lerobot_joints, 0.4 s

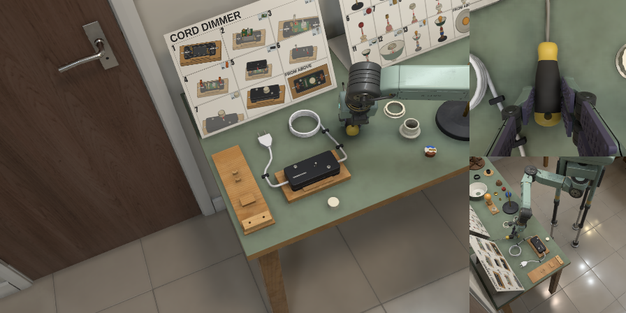R joints 101 96 -90 113 -105 84 81, 583 -399 35, 14 -33 -93, -92 -39 0, 33. Torso joints 583. Base. Camera 437 365 966, 35 -48 -80, -91 -40 -15
{"j1.pos": 101.4, "j2.pos": 95.6, "j3.pos": -90.2, "j4.pos": 113.3, "j5.pos": -105.5, "j6.pos": 83.7, "j7.pos": 80.7, "grip.pos": 27, "t1.pos": 583.0, "forward.pos": 0.0, "left.pos": 0.0, "turn_left.pos": 0.0}

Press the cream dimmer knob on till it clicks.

{"j1.pos": 101.2, "j2.pos": 95.5, "j3.pos": -90.0, "j4.pos": 112.5, "j5.pos": -104.6, "j6.pos": 83.9, "j7.pos": 80.0, "grip.pos": 40, "t1.pos": 582.9, "forward.pos": 0.0, "left.pos": 0.0, "turn_left.pos": 0.0}
